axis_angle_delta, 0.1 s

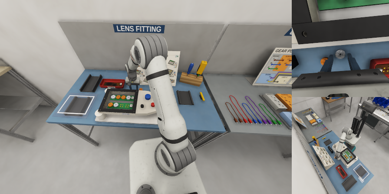R 601 159 18, 1 0 -100, 20 98 0, 44. Base. Head -8 51. Camera -1 139 641, 62 -9 -78, -14 -99 0

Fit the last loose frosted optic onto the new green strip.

position: -0.1 0.0 -1.4
base: 0.0 0.0 0.0
